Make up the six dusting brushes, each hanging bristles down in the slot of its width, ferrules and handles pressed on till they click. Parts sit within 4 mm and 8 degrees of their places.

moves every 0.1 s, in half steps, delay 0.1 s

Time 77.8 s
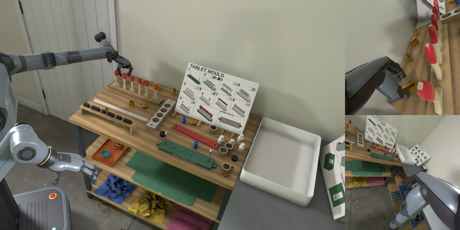C541 R434703408500600500594500534096t517487622i529606623m506607625r482607621e349715376 L439769668501600499405501468032t517478623i526430625m506430624r487460566e341721614

Lm500499500
Lt500501500
hold
hold
L500516497500508500500t500495500i500505500m500505500
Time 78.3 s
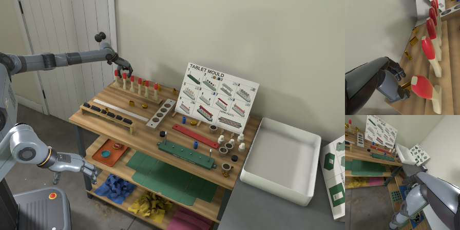C541 R434703408500600500594500534096t517487622i529606623m506607625r482607621e349715376 L439772668501600500405501468034t517479624i526428625m506428624r487460567e341722613

L500532497500514500500
L499532499500510500500t500495500i500505500m500505500
L497522500t500496500i500505500m500505500
L499512499t500496500i500505500m500505500
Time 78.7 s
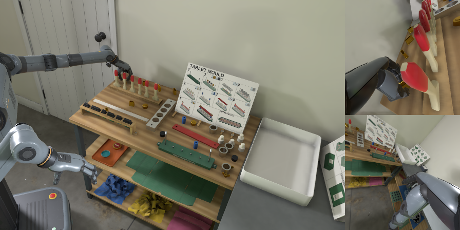C541 R434703408500600500594500534096t517487622i529606623m506607625r482607621e349715376 L439777668501600500403501474025t517474624i525432625m506433624r487460567e342722612

L500504500t500496500i500505500m500505500
Lt500496500i500505500m500505500
Lt500496500i500505500m500505500
Lt500496500i500505500m500505500
